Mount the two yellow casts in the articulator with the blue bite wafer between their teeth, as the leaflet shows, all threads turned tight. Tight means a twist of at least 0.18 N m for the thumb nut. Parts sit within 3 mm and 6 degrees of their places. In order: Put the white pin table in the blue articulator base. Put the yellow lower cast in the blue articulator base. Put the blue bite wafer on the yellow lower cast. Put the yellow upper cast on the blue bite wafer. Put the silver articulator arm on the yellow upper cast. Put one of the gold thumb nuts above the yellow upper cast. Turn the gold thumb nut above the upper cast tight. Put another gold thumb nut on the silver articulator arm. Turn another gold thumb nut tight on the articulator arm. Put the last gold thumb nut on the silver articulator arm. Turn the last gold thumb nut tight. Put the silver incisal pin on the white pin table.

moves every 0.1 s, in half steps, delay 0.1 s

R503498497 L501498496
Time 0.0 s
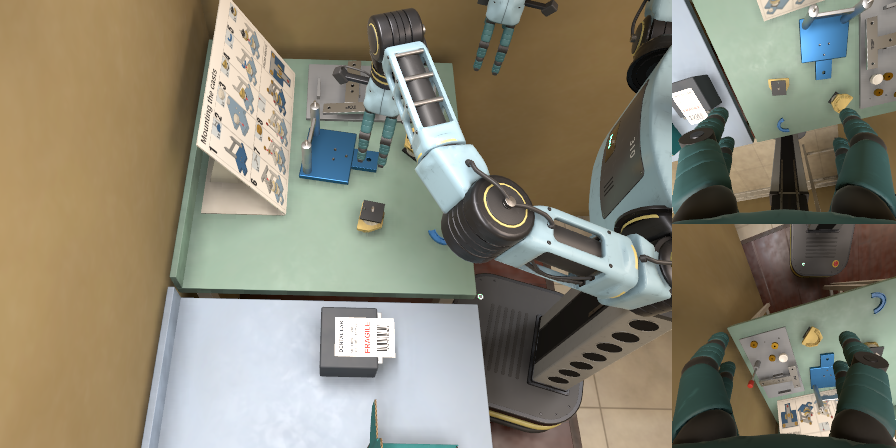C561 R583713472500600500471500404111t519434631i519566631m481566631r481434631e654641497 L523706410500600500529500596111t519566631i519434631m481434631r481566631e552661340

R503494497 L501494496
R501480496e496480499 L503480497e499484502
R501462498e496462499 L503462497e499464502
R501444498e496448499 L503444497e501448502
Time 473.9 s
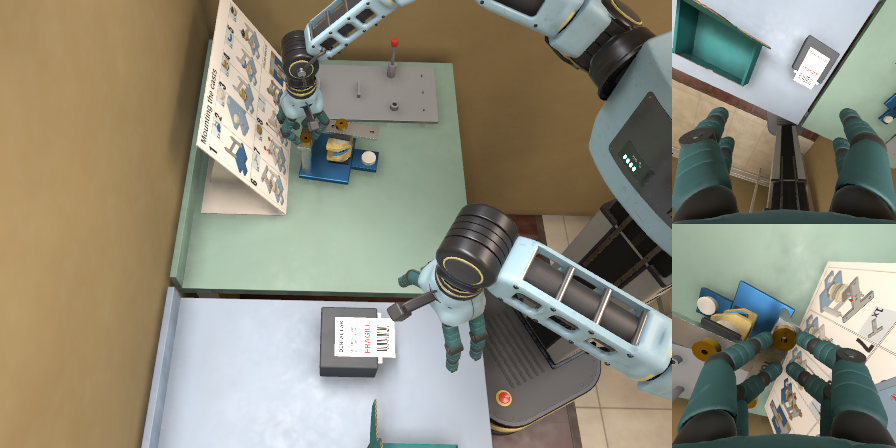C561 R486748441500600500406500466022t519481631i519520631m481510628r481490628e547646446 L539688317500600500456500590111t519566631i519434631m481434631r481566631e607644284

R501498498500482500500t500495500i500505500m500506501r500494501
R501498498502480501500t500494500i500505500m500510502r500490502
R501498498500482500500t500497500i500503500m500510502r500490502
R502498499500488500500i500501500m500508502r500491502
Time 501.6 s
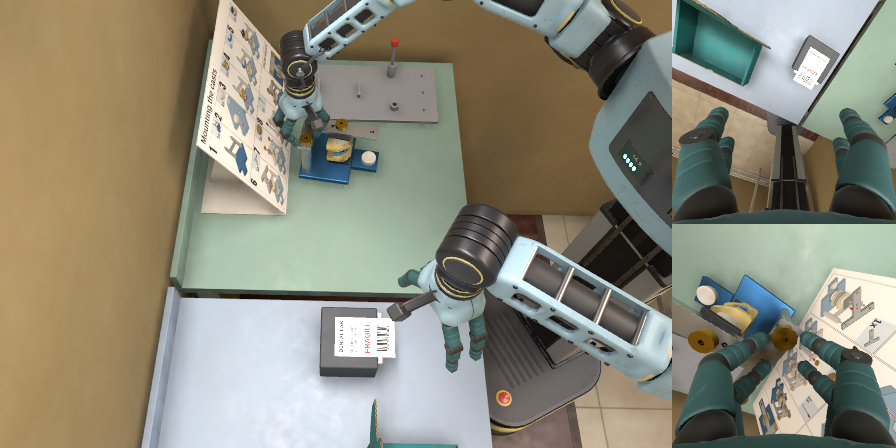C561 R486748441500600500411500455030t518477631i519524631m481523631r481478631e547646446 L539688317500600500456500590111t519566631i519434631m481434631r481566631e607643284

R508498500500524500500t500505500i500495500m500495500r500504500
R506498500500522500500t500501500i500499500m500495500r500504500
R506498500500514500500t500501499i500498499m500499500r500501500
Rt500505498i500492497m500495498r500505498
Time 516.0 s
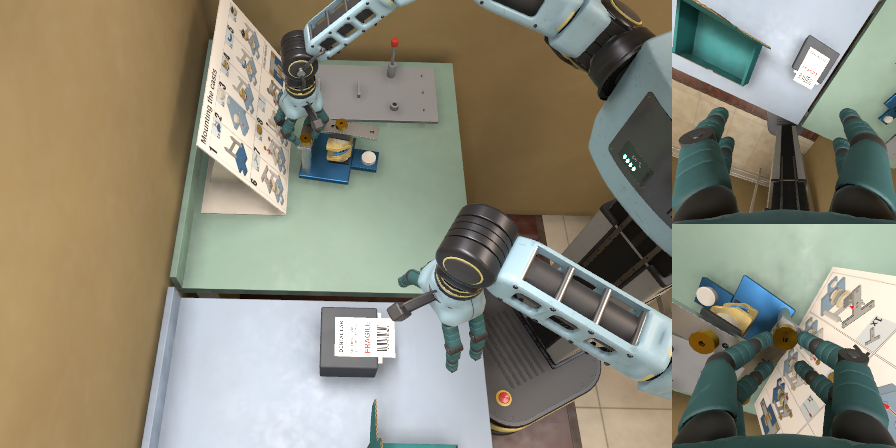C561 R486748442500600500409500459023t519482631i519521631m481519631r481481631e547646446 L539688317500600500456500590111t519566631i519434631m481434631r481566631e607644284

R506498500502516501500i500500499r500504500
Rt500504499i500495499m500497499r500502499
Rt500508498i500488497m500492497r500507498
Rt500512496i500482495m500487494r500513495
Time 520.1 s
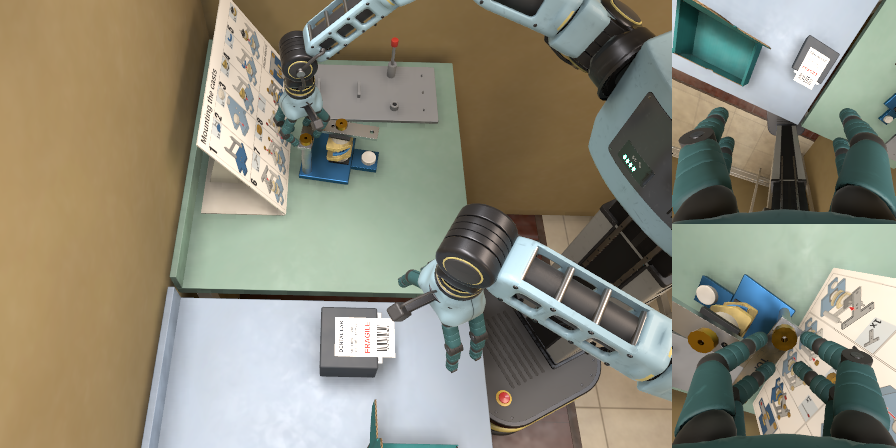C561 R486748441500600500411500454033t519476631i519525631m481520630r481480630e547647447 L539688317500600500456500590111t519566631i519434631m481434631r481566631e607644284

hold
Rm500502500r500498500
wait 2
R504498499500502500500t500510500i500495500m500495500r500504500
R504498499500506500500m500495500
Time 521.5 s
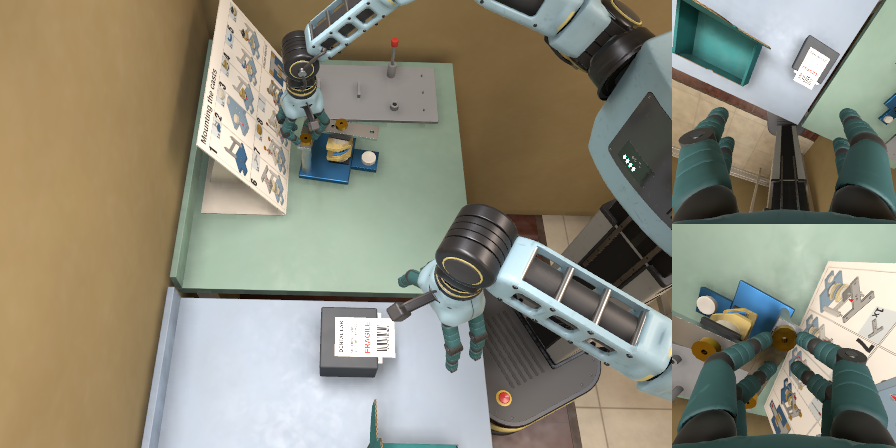C561 R486749441500600500406500466020t519482631i519519631m481511629r481487629e547646446 L538688317500600500456500590111t519566631i519434631m481434631r481566631e607644284

Rt500511496
R504496499i500482493r500505498
Rm500496498
Rt500508498i500486496m500497499r500503499
R504496499500498500500t500503500i500495499m500499500r500501500
R502496499500496500500t500499500i500501500m500501500r500499500
R502496499500490500500t500497500i500503500m500503500r500497500
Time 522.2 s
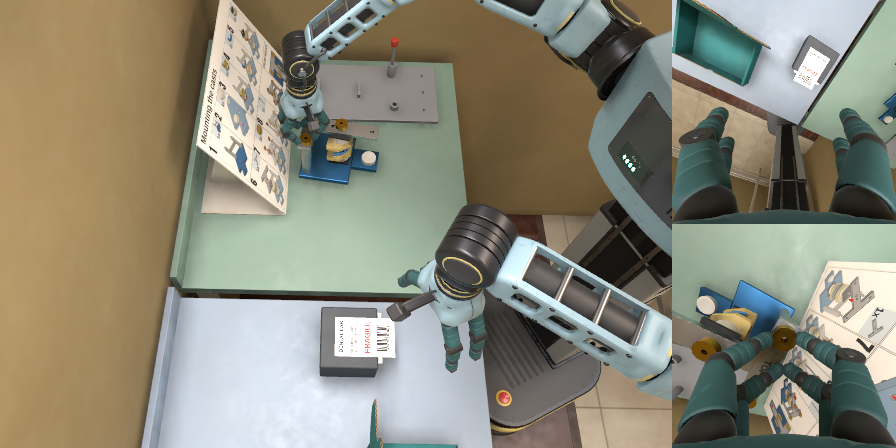C561 R486748441500600500406500466020t519482631i519519631m481506627r481493627e547646446 L538688317500600500456500590111t519566631i519434631m481434631r481566631e608644284

R501498498500484500500t500495499i500505499m500505500r500495500
R501498498500480500500t500494499i500505499m500512502r500489502
R501498498500480500500t500497500m500513503r500488503
Ri500501500m500511503r500490503
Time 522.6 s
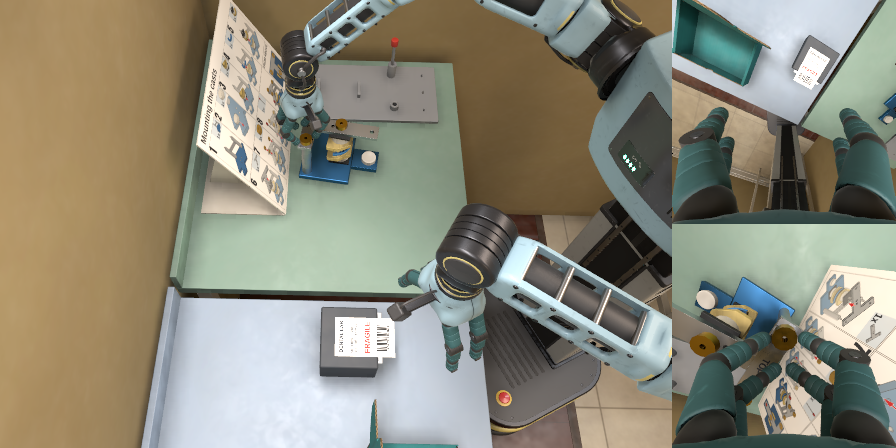C561 R486748441500600500409500458029t519477630i519523631m481511628r481488628e547646446 L539688317500600500456500590111t519566631i519434631m481434631r481566631e607644284

Rm500508502r500493502
hold
Rm500503501r500497501
hold
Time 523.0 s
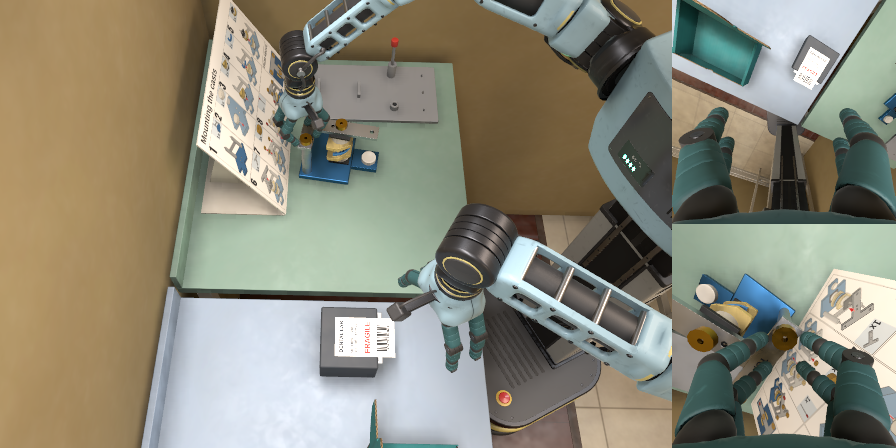C561 R486748441500600500412500453032t519476631i519524631m481523630r481478631e547646447 L539688317500600500456500590111t519566631i519434631m481434631r481566631e607644284

hold
R504498499500502500500t500505500i500490500m500496500r500505500
R504498499500506500500m500495500
R506498500500516500500i500496500r500505500
R508498500502524501500t500505500i500502500m500495500r500505500
R508498500502522501500t500499500m500495500r500504500
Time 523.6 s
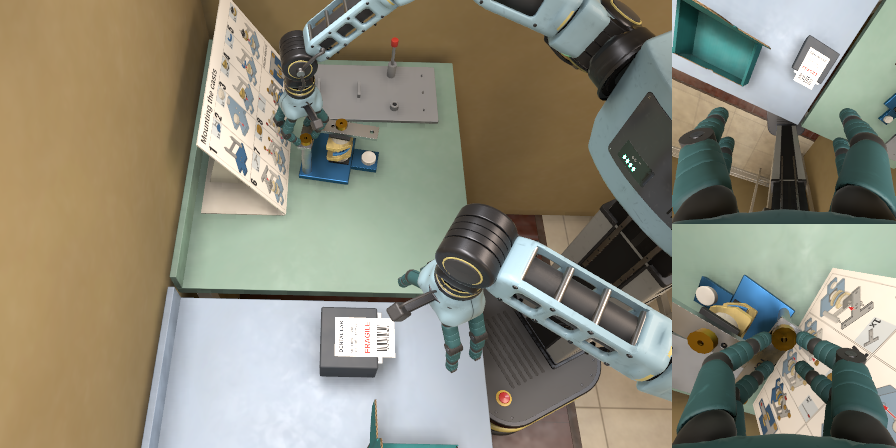C561 R486748441500600500409500458023t519480631i519520631m481519631r481481631e547646446 L538688317500600500456500590111t519566631i519434631m481434631r481566631e607644284

R506498500500514500500t500501499i500495498m500498499r500502499
Rt500505498i500488497m500493497r500507497
Rt500511497i500481494m500487495r500514495
Rt500511496i500481493m500486494r500514494
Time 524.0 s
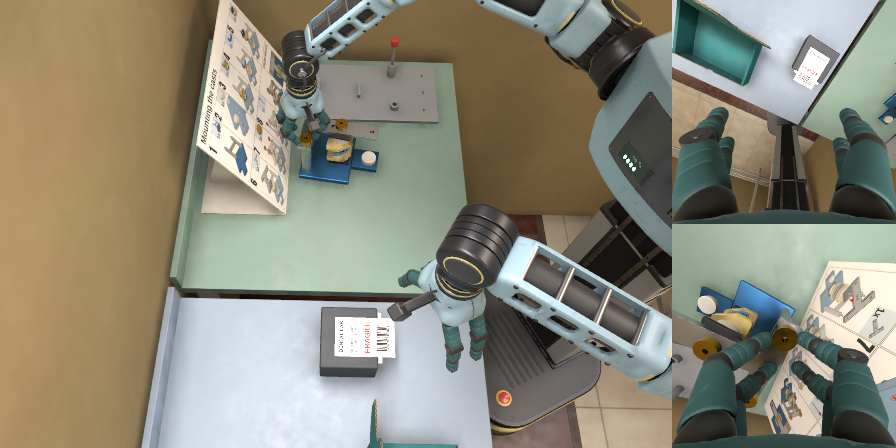C561 R486749441500600500406500466021t519482630i519519631m481514630r481486630e547646446 L538688317500600500456500590111t519566631i519434631m481434631r481566631e607644284

R504496499i500482494m500490496r500510496
Rm500495498
Rt500510497
hold
Rt500507498i500486496m500497499r500503499
Rt500503499i500495499m500499500r500501500
R504498499500496500500t500499500i500501500m500501500r500499500
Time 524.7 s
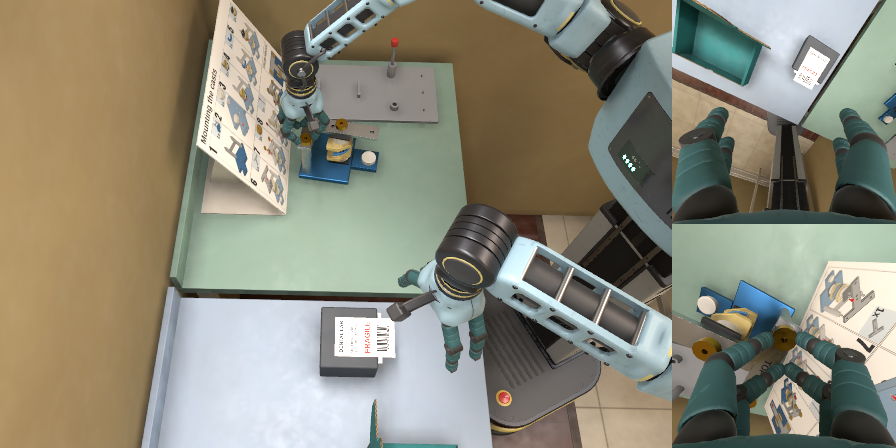C561 R486748441500600500406500466020t519482631i519519631m481507627r481494627e547646446 L538688317500600500456500590111t519566631i519434631m481434631r481566631e608644284

R502498499500490500500t500497500i500503500m500503500r500497500
R501498498500482500500t500495500i500505500m500505500r500495500
R501498498500480500500t500494500i500505499m500511502r500488502
R501498498499480502500t500497500i500503499m500512503r500487503
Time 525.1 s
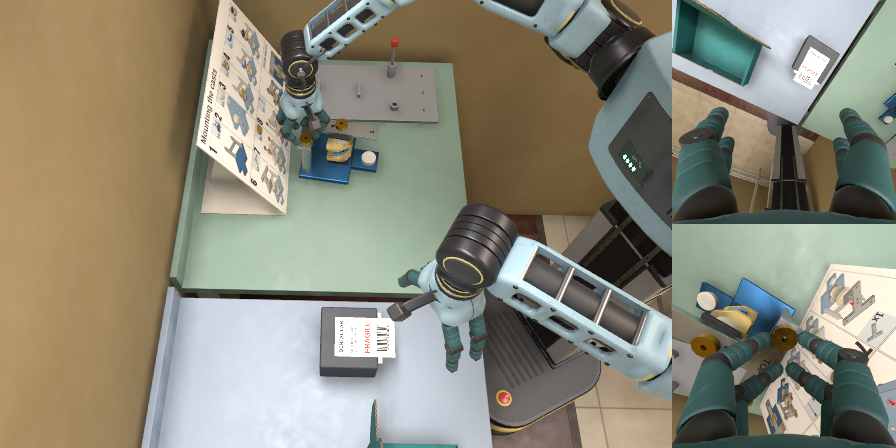C561 R486748441500600500408500460027t519479631i519523632m481510627r481490627e547646446 L539688317500600500456500590111t519566631i519434631m481434631r481566631e607644284

Ri500501500m500511503r500489503
Rr500493502
R502496499500498500500i500499500m500504501r500496501
Rr500497501
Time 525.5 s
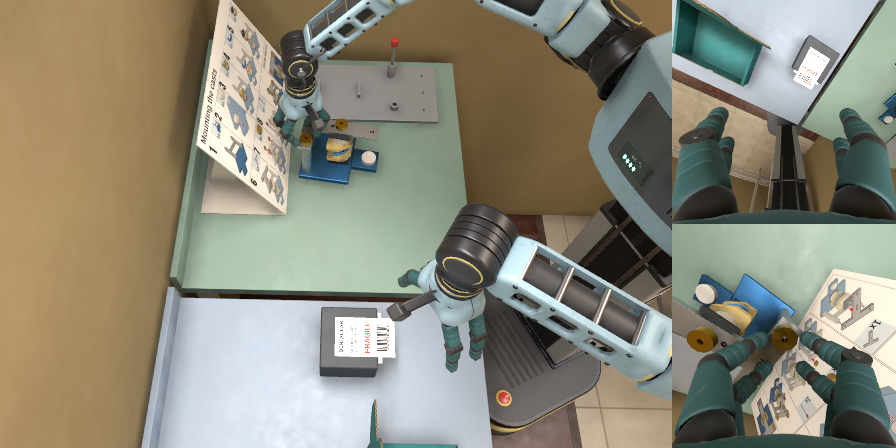C561 R486748441500600500412499453032t519476631i519524631m481522631r481478631e547646447 L539688317500600500456500590111t519566631i519434631m481434631r481566631e607644284

Rm500502501
hold
R504498499m500501500
Rt500504500i500495500m500495500r500505500
R504498499502502501500
R504498499502508501500t500504500m500495500r500506500
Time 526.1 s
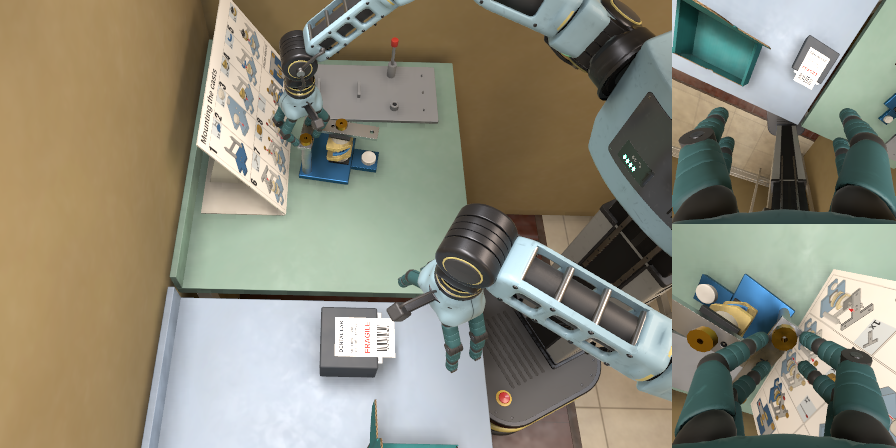C561 R486748441500600500412500453027t519478631i519522631m481522631r481478631e547646447 L539688317500600500456500590111t519566631i519434631m481434631r481566631e607644284

R506498500500516500500t500504500i500498500m500495500r500505500
R508498500500524500500t500504500i500501500m500495500r500505500
R508498500500522500500t500502500i500495499m500496499r500504499
R506498500500516500500t500505498i500488496m500491496r500509496
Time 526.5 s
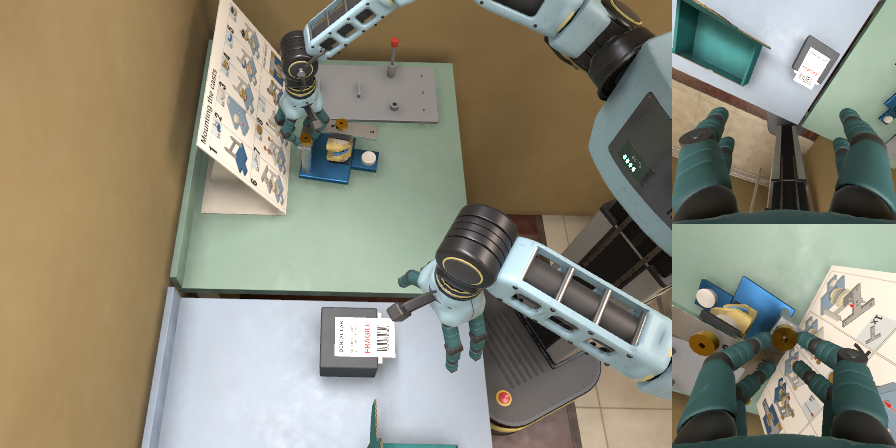C561 R486748441500600500407500462023t519482631i519521631m481516631r481484631e547646446 L539688317500600500456500590111t519566631i519434631m481434631r481566631e607644284

Rt500508497i500481494m500487494r500514494
Ri500482493
Rt500510496i500482493m500490496r500510496
Ri500483494m500494498r500506498
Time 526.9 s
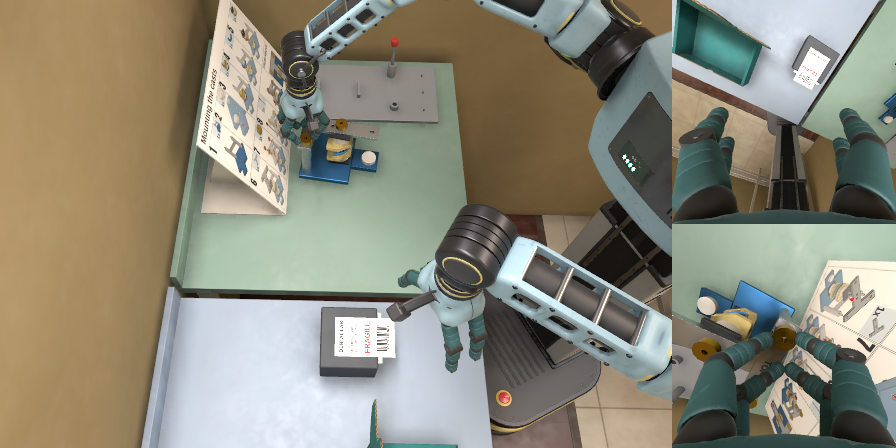C561 R486749442500600500406500467019t519483630i519518631m481507627r481494627e547646446 L538688317500600500456500590111t519566631i519434631m481434631r481566631e607644284

hold
Rt500510497
hold
Rt500507498i500486495m500495498r500504498
R504496499500498500500t500502499i500495499m500498499r500501499
R502496499500494500500t500499500i500501500m500501500r500499500
R502498499500488500500t500497500i500503500m500503500r500497500
R501498498500484500500t500495500i500505500m500505500r500495500
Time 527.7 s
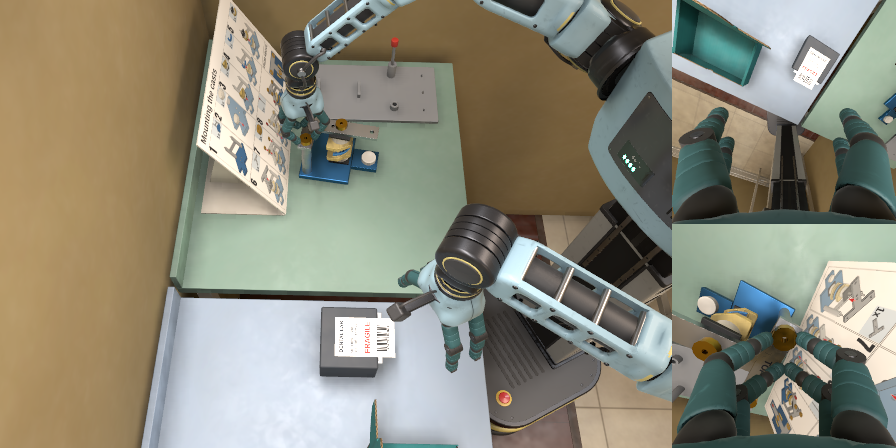C561 R486748441500600500406500465022t519481631i519520631m481508628r481493628e547646446 L538688317500600500456500590111t519566631i519434631m481434631r481566631e608644284

R501498498500482500500t500494500i500506500m500512502r500488502
R501498498500482500500t500497501i500504500m500512503r500487503
Ri500501500m500511503r500488503
Ri500499500m500507502
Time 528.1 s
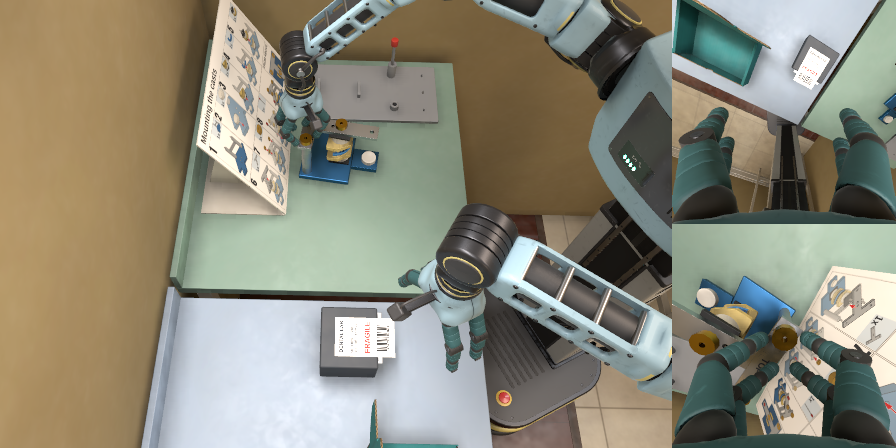C561 R486748441500600500410500457032t519476631i519525631m481516629r481484629e547646446 L539688317500600500456500590111t519566631i519434631m481434631r481566631e607644284

hold
hold
R504496499499502502500t500506500i500494500m500496500r500505500
R504496499499506502500r500505500
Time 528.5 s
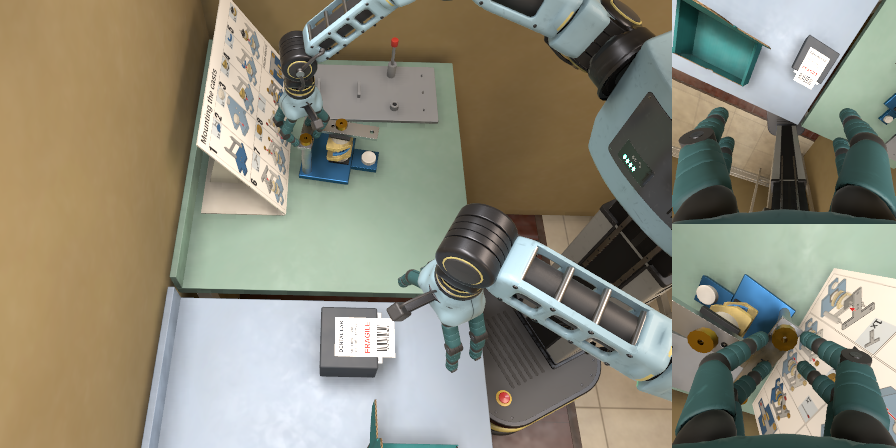C561 R486748441500600500411500455030t519477631i519524631m481522631r481478631e547646446 L539688317500600500456500590111t519566631i519434631m481434631r481566631e607644284

R506496500502516501500t500506500i500494500m500495500r500505500
R508498500502524501500i500497500m500495500r500505500
R507498498500522500500t500502499m500499500r500501500
R506498500500514500500t500506498i500491497m500494498r500506498
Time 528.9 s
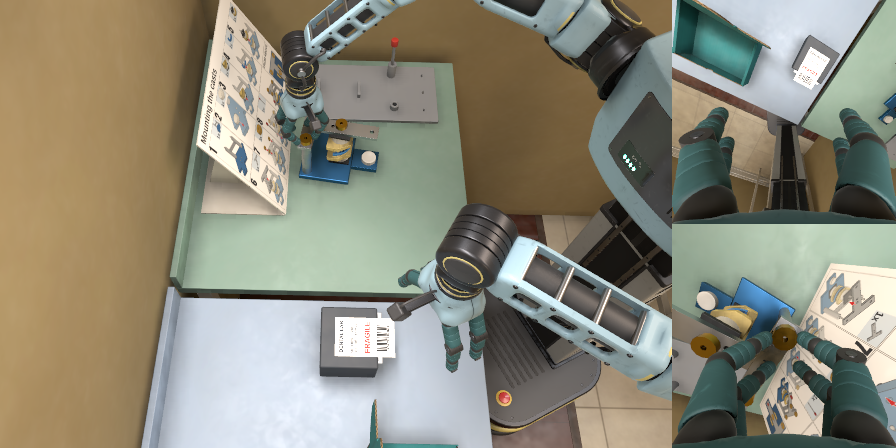C561 R486748441500600500406500465022t519482632i519521632m481517631r481484631e547645446 L539688317500600500456500590111t519566631i519434631m481434631r481566631e607644284

Rt500510496i500485494m500489495r500511495
Rt500512496i500482493m500486494r500515494
Rt500511496r500511495
Rt500512496i500482494
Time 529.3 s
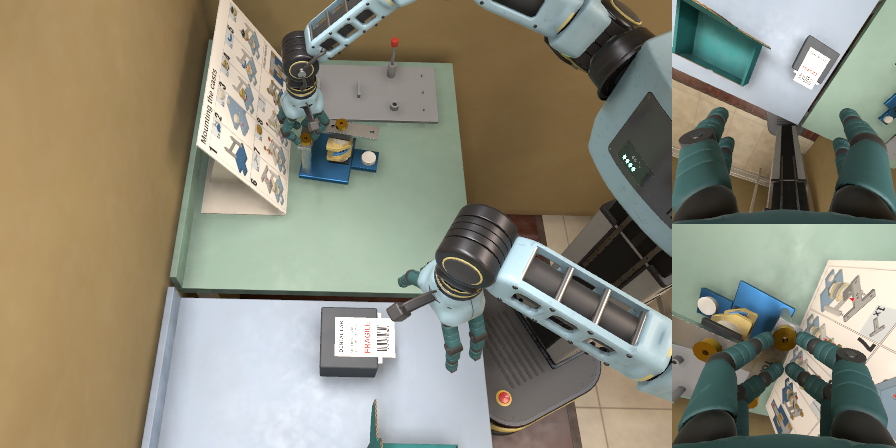C561 R486749442500600500406500467019t519483631i519519631m481507627r481494627e547645445 L538688317500600500456500590111t519566631i519434631m481434631r481566631e607644284

Ri500482493
hold
R502496499
Rt500508497i500486495m500497499r500503499
R502496499500498500500t500503499i500495499m500499500r500501500
R502496499500496500500t500499500i500501500m500501500r500499500
R502496499500488500500t500497500i500503500m500503500r500497500
R501498498500484500500t500495500i500505500m500505500r500495500
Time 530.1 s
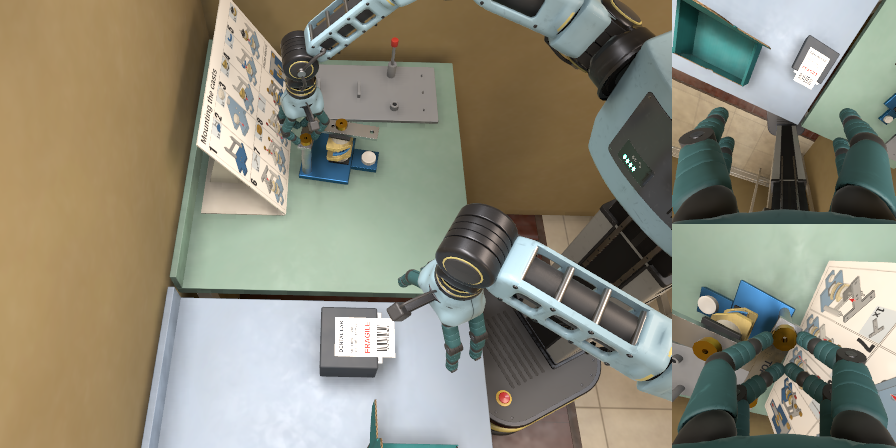C561 R486748442500600500406500466022t519482631i519520631m481508627r481493627e547646445 L539688317500600500456500590111t519566631i519434631m481434631r481566631e607644284

R501498498500480500500t500494499i500506499m500511502r500488502
R501498498500482500500t500496500i500503500m500512503r500487503
R502498499499488502500i500501500m500511503r500489503
R502498499499494502500i500499500r500493502
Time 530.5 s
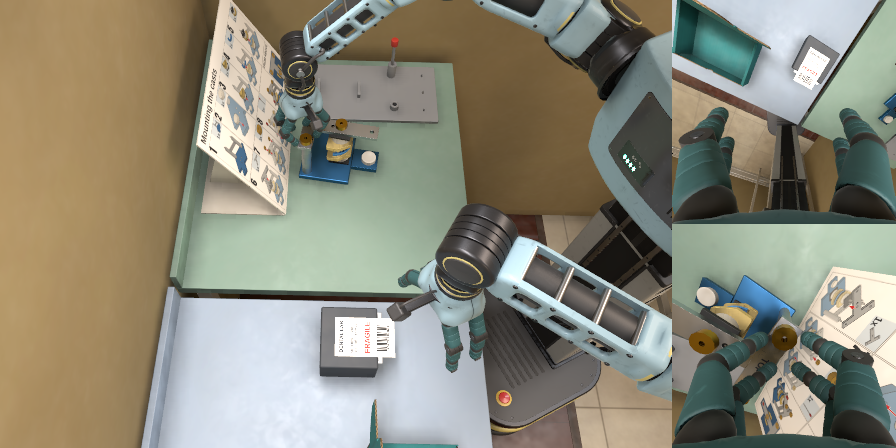C561 R486748441500600500411500455033t519476631i519525631m481519629r481481629e547646446 L538688317500600500456500590111t519566631i519434631m481434631r481566631e607644284

Rr500496501
Ri500499500m500502501r500497501
Rm500502501
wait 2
R504498499500502500500t500505500i500495500m500495500r500505500
R506498500500506500500
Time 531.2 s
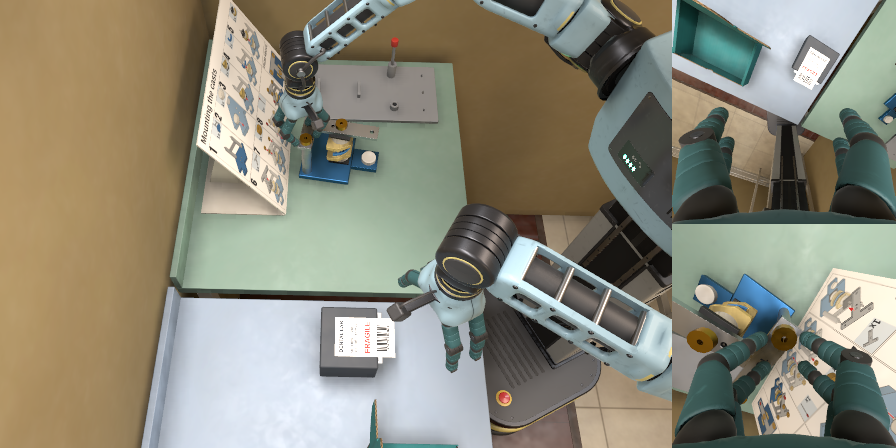C561 R486748441500600500411500454032t519476631i519524631m481524631r481477631e547646446 L539688317500600500456500590111t519566631i519434631m481434631r481566631e607644284

R506498500500516500500t500505500i500495500m500495500
R508496500500524500500t500505500i500495500m500495500r500505500
R506496500500522500500t500505500i500500499m500495500r500505500
R506496500500514500500t500504499i500493498m500495499r500505499
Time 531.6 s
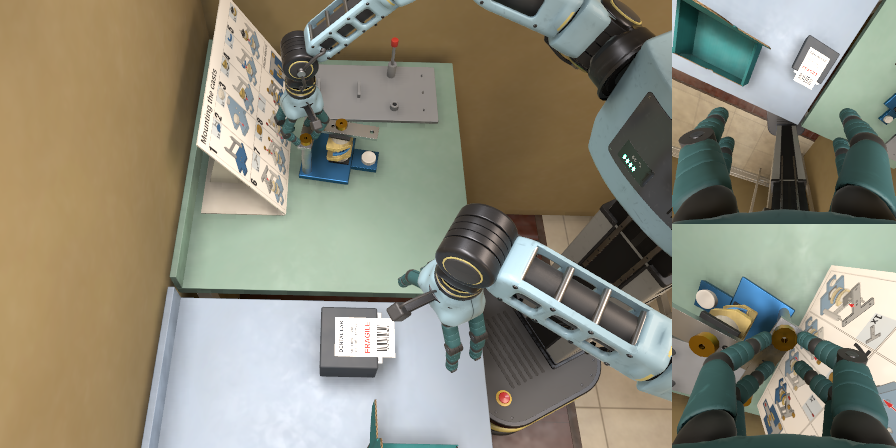C561 R486748441500600500407500463022t519481631i519520632m481518631r481482631e547645446 L538688317500600500456500590111t519566631i519434631m481434631r481566631e607644284

R504498499t500507497i500487495m500490496r500510496
Rt500509496i500481493m500487494r500513494
hold
Rt500511496i500481493m500491496r500508496
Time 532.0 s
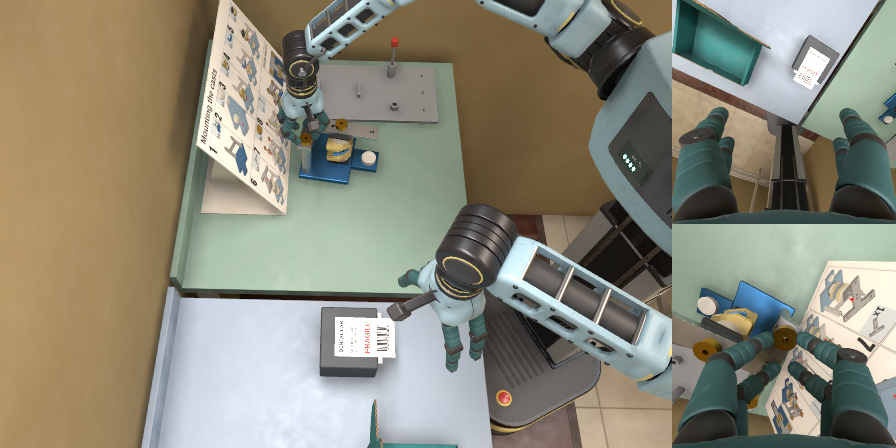C561 R486749442500600500406500467020t519483631i519519631m481509628r481491628e547645445 L538688317500600500456500590111t519566631i519434631m481434631r481566631e607644284

Ri500482494m500495498r500505498
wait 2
Rt500506498i500491497m500497499r500503499
R502496499500496500500t500499500i500500499m500499500r500500499
R502496499500490500500t500498500i500502500m500502500r500498500
R501496498500482500500t500496500i500504500m500504500r500496500
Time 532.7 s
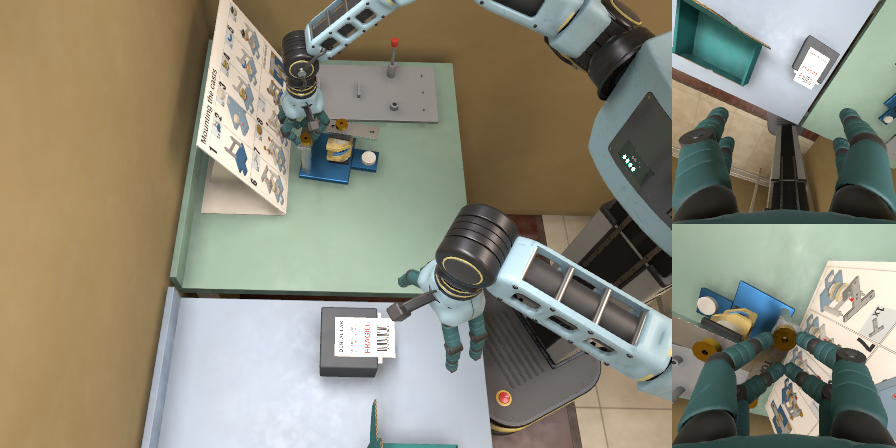C561 R486748441500600500406500466022t519482631i519520631m481507627r481493627e547646446 L539688317500600500456500590111t519566631i519434631m481434631r481566631e608644284

R501498498500480500500t500494500i500505500m500510502r500490502
R501498498500480500500i500505500m500512503r500488503
Rt500498500i500501500m500512503r500488503
Rm500509502
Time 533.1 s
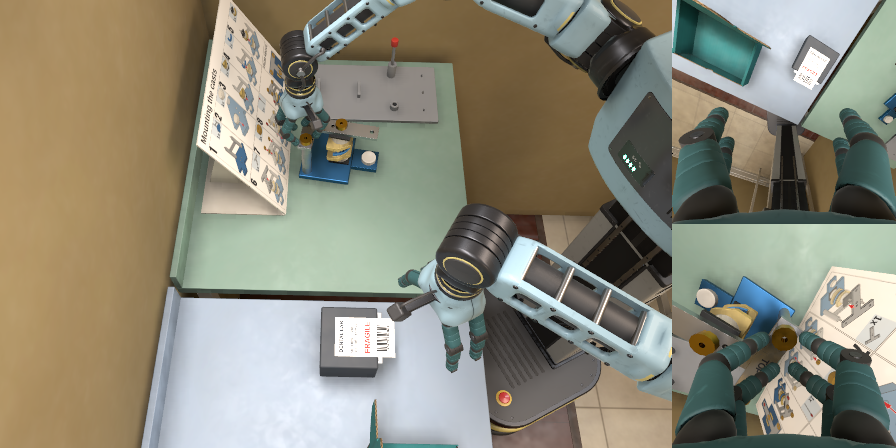C561 R486748441500600500410500457031t519476631i519524631m481514629r481486628e547646446 L539688317500600500456500590111t519566631i519434631m481434631r481566631e607644284

R504498499502498501500r500495501
Rr500497501
Rm500502501
Rr500498501
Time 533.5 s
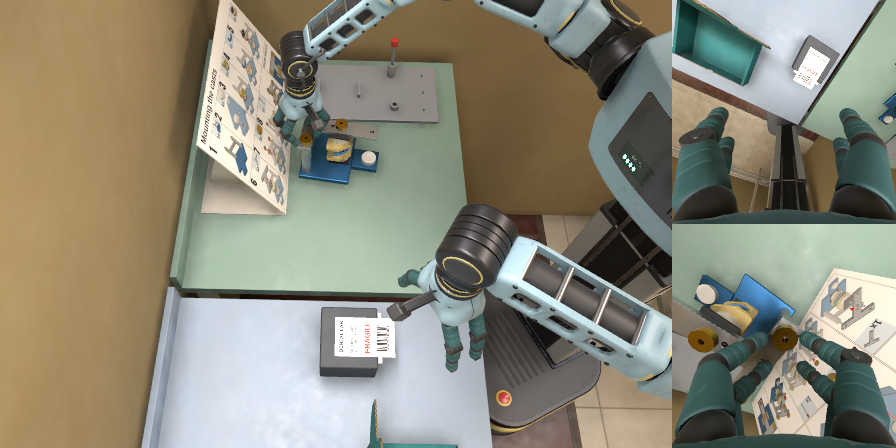C561 R486748441500600500411500454031t519476631i519524631m481522631r481478630e547646446 L539688317500600500456500590111t519566631i519434631m481434631r481566631e607644284

hold
Rt500505500i500495500m500495500r500504500
R502498499500502500500r500505500
R504498499500508500500i500495500m500494500r500505500
R506498500500516500500t500505500i500500499m500495500r500505500
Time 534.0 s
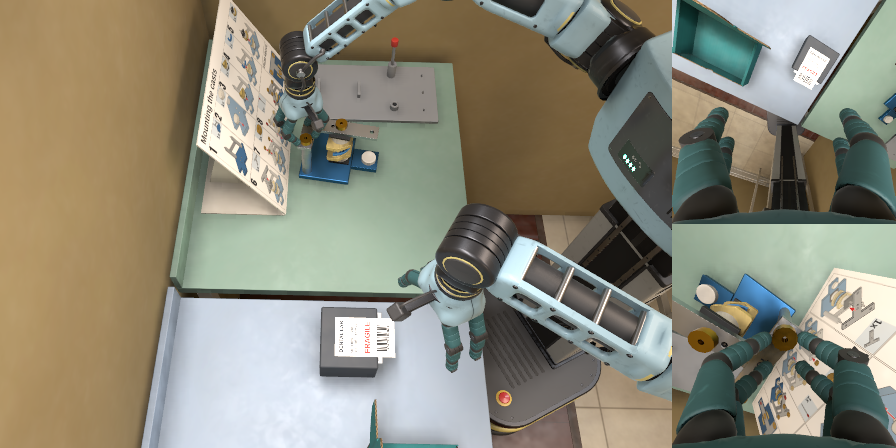C561 R486748441500600500411500455024t519480631i519521631m481519631r481480631e547646446 L539688317500600500456500590111t519566631i519434631m481434631r481566631e607644284

R508498500500524500500t500499500i500501500m500495500r500505500
R506498500500522500500t500503499i500493498m500495498r500505498e499504502
R506496500500516500500t500507497i500486496m500490496r500510496
Rt500512496i500480494m500485494r500515494
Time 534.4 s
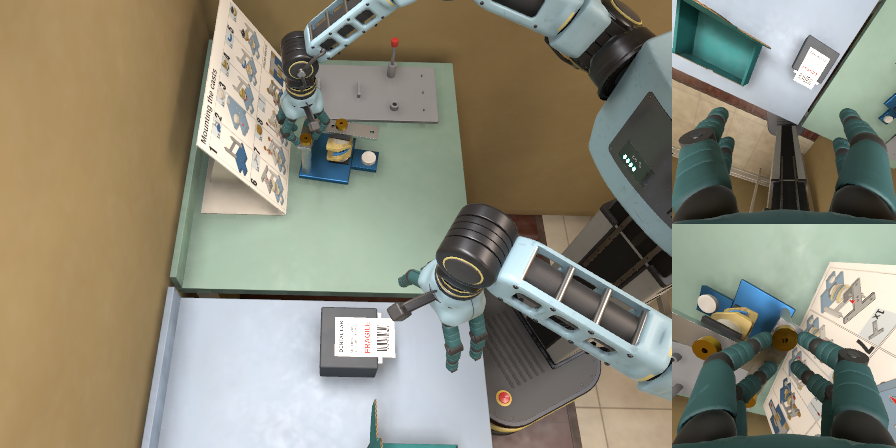C561 R486748441500600500406500466022t519481631i519520631m481514630r481485630e547646445 L539688317500600500456500590111t519566631i519434631m481434631r481566631e607643284

Ri500482494r500512495
Rm500492497
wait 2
R502498499499498502500t500505498i500491497m500498499r500502499
R502498499499496502500t500499500i500499500m500499500r500499500
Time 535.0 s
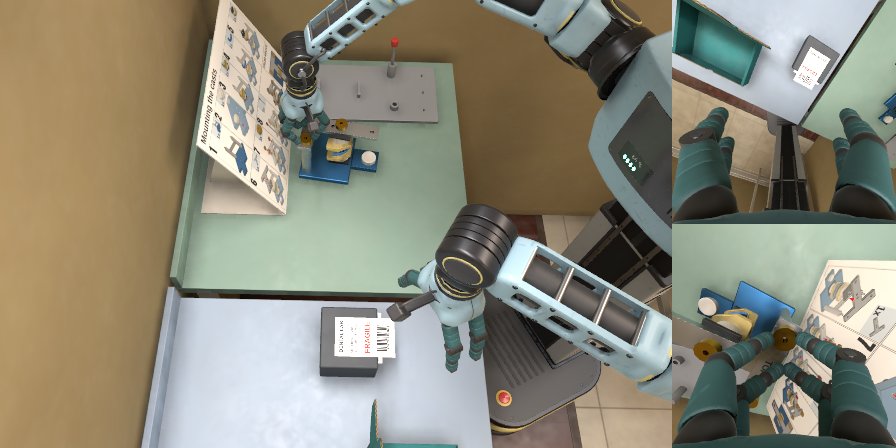C561 R486748441500600500405500468019t519483630i519519631m481506627r481493627e547646446 L538688317500600500456500590111t519566631i519434631m481434631r481566631e608643284

R502496499500488500500t500498500i500502500m500502500r500498500
R501496498500482500500t500496500i500504500m500504500r500496500
R501498498500480500500t500494500i500506499m500511501r500490501
R501498498500482500500m500513502r500488502
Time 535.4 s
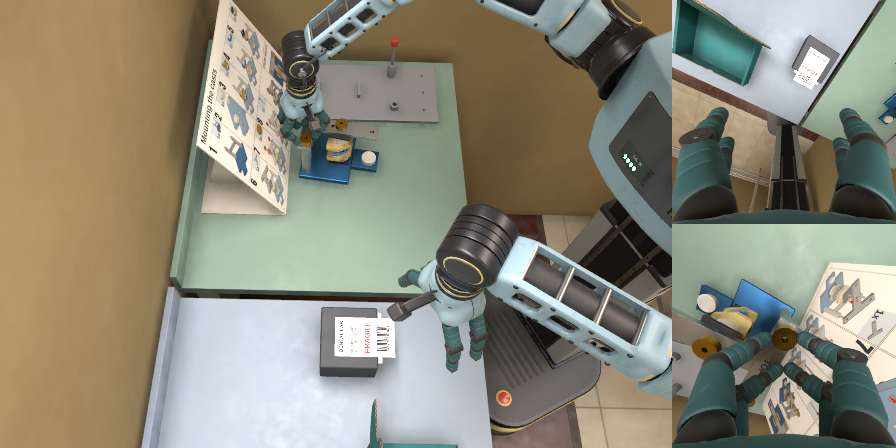C561 R486748441500600500407500462024t519480631i519521631m481507628r481491627e547646446 L539688317500600500456500590111t519566631i519434631m481434631r481566631e607643284

R502498499500488500500t500498501i500502500m500512503r500489503
Rm500509502r500492502
Rr500495502
Ri500499500
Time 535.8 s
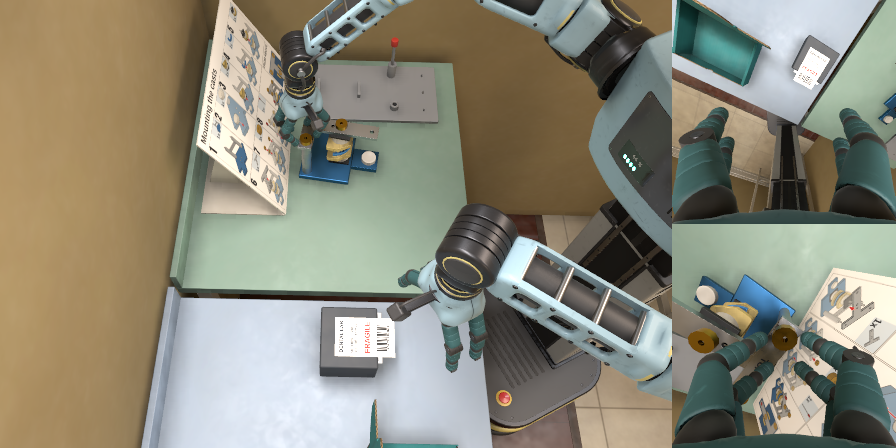C561 R486748441500600500411500455032t519476631i519525631m481521630r481479630e547646447 L539688317500600500456500590111t519566631i519434631m481434631r481566631e607643284

Rm500502501r500498501
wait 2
R504498499500502500500t500506500i500490500m500495500r500505500
R504498499500506500500
R506498500500516500500t500506500i500495500m500495500r500505500
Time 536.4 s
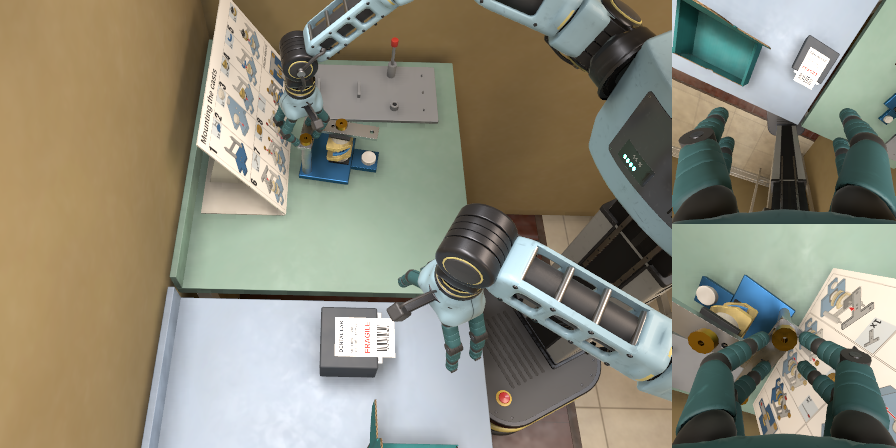C561 R486748441500600500410500455026t519479632i519521631m481522631r481478631e547646447 L539688317500600500456500590111t519566631i519434631m481434631r481566631e607643284

R508498500500524500500i500501500m500495500r500505500
R508498500500520500500t500502499i500497499m500499500r500501500
Rt500506498i500490497m500494498r500506498
Rt500509496i500483494m500489495r500511495
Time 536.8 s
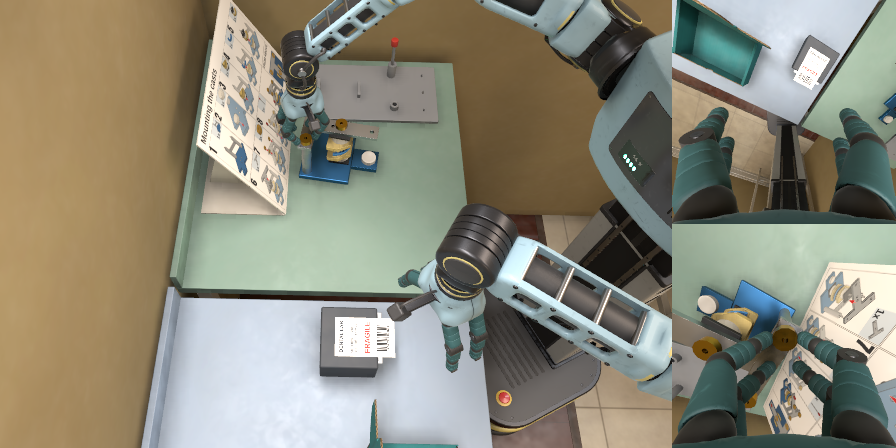C561 R486748441500600500406500466022t519482631i519521632m481517631r481483631e547646446 L539688317500600500456500590111t519566631i519434631m481434631r481566631e607643284

Rt500511496i500480493m500485494r500515494
Rm500489495r500511495
Rt500511496i500481493
Rm500496499r500504499
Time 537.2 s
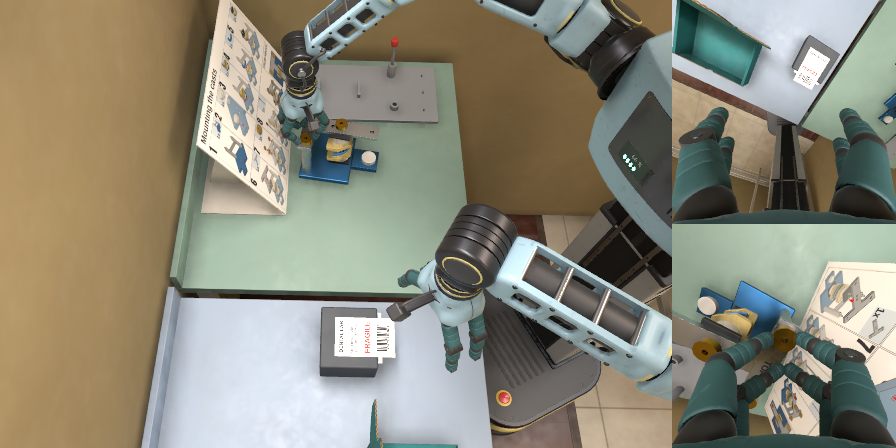C561 R486749441500600500406500466019t519483631i519519631m481507627r481494627e547646446 L538688317500600500456500590111t519566631i519434631m481434631r481566631e607643284

Rt500508497i500486495m500497499r500503499
R502496499500498500500t500503499i500495499m500499500r500501500
R502496499500496500500t500499500i500501500m500501500r500499500
R502498499500488500500t500497500i500503500m500503500r500497500
R502498499500482500500t500495500i500505500m500505500r500495500
R501498498500480500500t500494500i500506499m500511502r500489502
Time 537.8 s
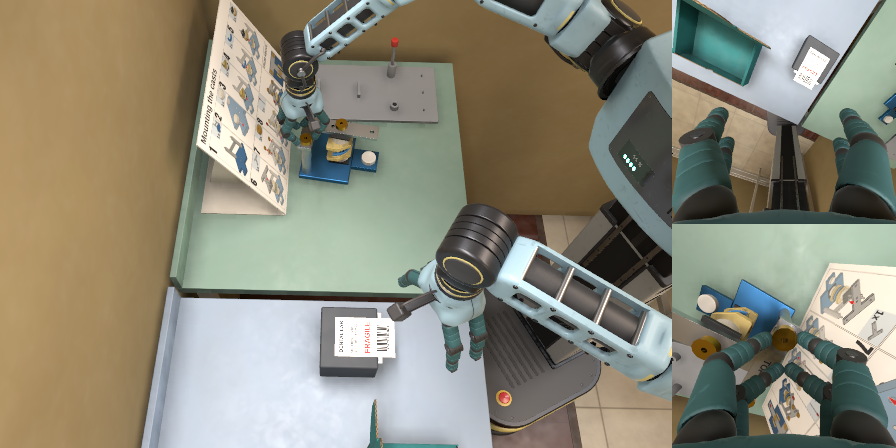C561 R486748441500600500407500462024t519480631i519521632m481508627r481492627e547646446 L539688317500600500456500590111t519566631i519434631m481434631r481566631e608643284

R501498498502482501500t500496500i500504499m500512503r500488503
Rt500499500i500501500m500511503r500489503
R502496499499494502500i500499500r500492502
Rm500505501
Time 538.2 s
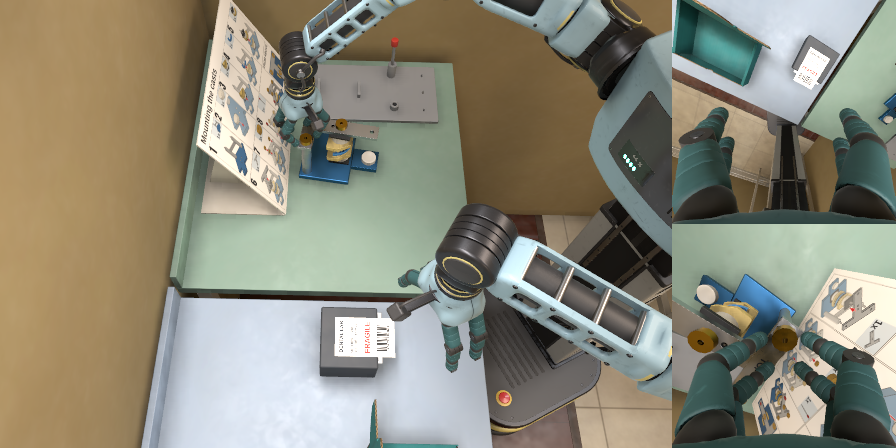C561 R486749441500600500411500454032t519476631i519525631m481521630r481479630e547647446 L538688317500600500456500590111t519566631i519434631m481434631r481566631e607643284

Rm500503501r500497501
hold
hold
R504498499502504501500t500505500i500495500m500496500r500504500
R504498499502508501500
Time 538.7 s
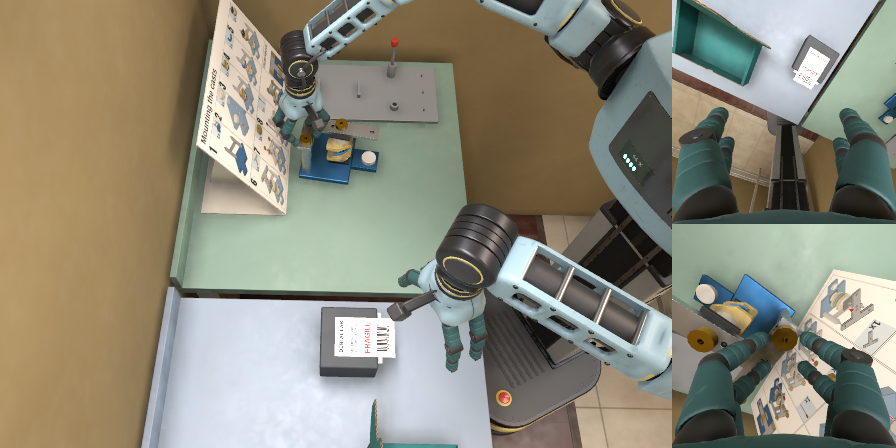C561 R486748441500600500412500453031t519476631i519524631m481524631r481476631e547646447 L539688317500600500456500590111t519566631i519434631m481434631r481566631e607643284

R506498500500516500500t500505500i500495500m500495500r500505500
R508498502500524500500t500505500i500495500m500496500r500504500
R508498502500522500500t499500500i500499500m500496500r500504500
Rt500501500m500498500r500502500
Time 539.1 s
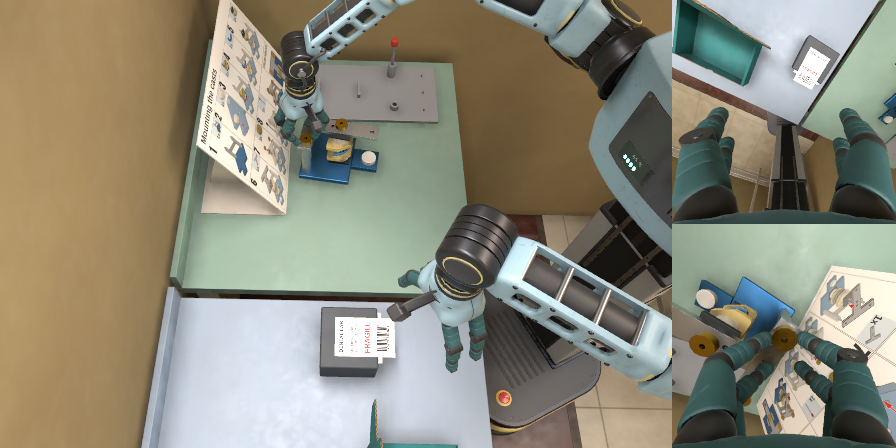C561 R486748441500600500407500463022t519482631i519520631m481518631r481482631e547646446 L539688317500600500456500590111t519566631i519434631m481434631r481566631e607643284

Rt500504498i500492497m500495498r500505498
Rt500509497i500486495m500490496r500510496
Rt500511496i500482493m500486494r500514494
hold
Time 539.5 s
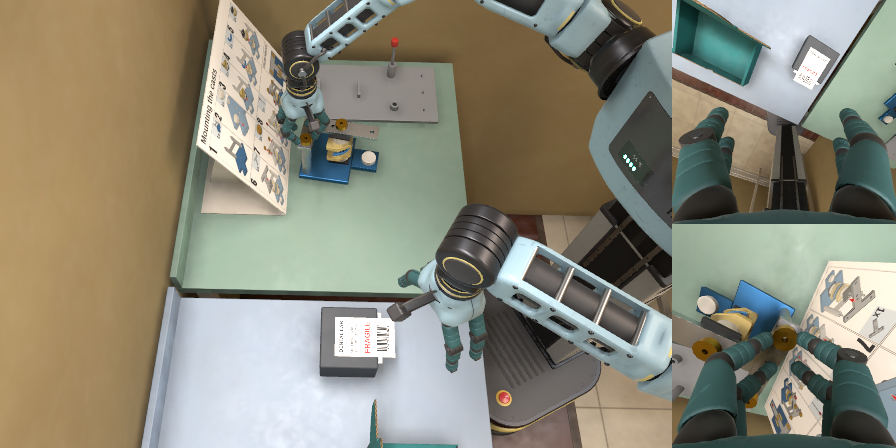C561 R486749442500600500406500466021t518482631i519520631m481514629r481486629e547646446 L538688317500600500456500590111t519566631i519434631m481434631r481566631e607643284

Rt500511496i500482494
Rm500496499r500504499
hold
Rt500508497i500487495m500497499r500503499
Rt500503499i500496498m500499499r500501499
R502498499500496500500t500499500i500501500m500501500r500499500
R501498498500490500500t500497500i500503500m500503500r500497500
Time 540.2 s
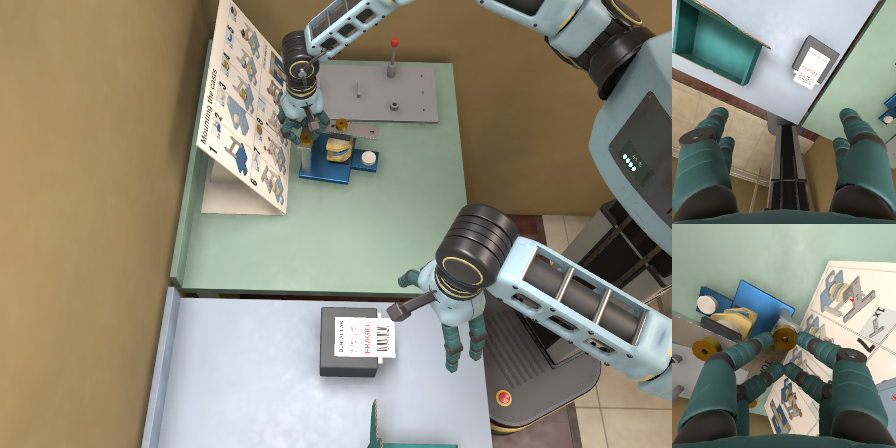C561 R486749442500600500406500466021t518482631i519520631m481507627r481493627e547646446 L539688317500600500456500590111t519566631i519434631m481434631r481566631e607643284

R501498498500482500500t500495500i500505500m500505500r500495500
R501498498500480500500t500494500i500505500m500511502r500489502
R501498496500482500500t500496500i500502500m500512503r500488503
R502498499500488500500m500511503r500489503
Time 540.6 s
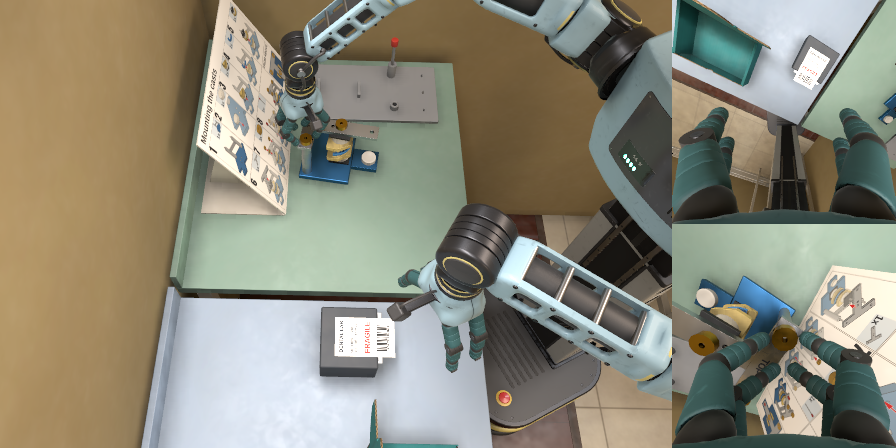C561 R486749441500600500410500456032t518476631i519525631m481515628r481484628e547646446 L538688317500600500456500590111t519566631i519434631m481434631r481566631e607643284

R502496499
Rm500505501r500495501
Rm500503501r500497501
hold
hold
